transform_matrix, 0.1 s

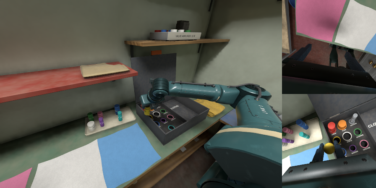R 474 -329 151, 56 -12 -82, -22 -98 0, 32. L 330 269 210, 0 0 -100, 0 -100 0, 110. Base. Head -33 30. Camera 105 -49 497, 73 -47 -50, -55 -84 0
right matrix: 0.802 -0.216 0.557 0.474 -0.176 -0.977 -0.124 -0.329 0.570 0.001 -0.821 0.151; gripper: 0.032
left matrix: 1.000 0.001 0.000 0.330 0.001 -1.000 -0.001 0.269 0.000 0.001 -1.000 0.210; gripper: 0.110
base: 0.000 0.000 0.000
head: -0.577 0.524

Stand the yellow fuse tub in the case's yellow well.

right matrix: 0.815 -0.121 0.566 0.473 -0.099 -0.993 -0.070 -0.360 0.570 0.001 -0.821 0.143; gripper: 0.026
left matrix: 1.000 0.001 0.001 0.330 0.001 -1.000 0.000 0.269 0.001 0.000 -1.000 0.210
head: -0.577 0.526
